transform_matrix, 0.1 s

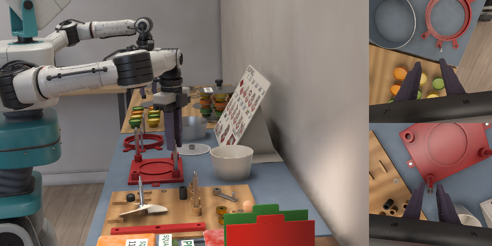R 467 -122 114, 0 0 -100, 74 68 0, 26. L 491 409 178, 0 0 -100, -98 -21 0, 40. Base. Camera 150 -1562 571, 23 94 -26, 97 -25 -4
right matrix: -0.678 0.735 0.001 0.467 0.735 0.678 0.000 -0.122 0.000 0.001 -1.000 0.114; gripper: 0.026
left matrix: 0.215 -0.977 0.001 0.491 -0.977 -0.215 0.001 0.409 -0.001 -0.001 -1.000 0.178; gripper: 0.040
base: 0.000 0.000 0.000

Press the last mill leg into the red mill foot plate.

right matrix: -0.678 0.735 -0.001 0.467 0.735 0.678 0.000 -0.133 0.001 -0.001 -1.000 0.151
left matrix: 0.215 -0.977 0.001 0.490 -0.977 -0.215 0.001 0.409 -0.001 -0.002 -1.000 0.178
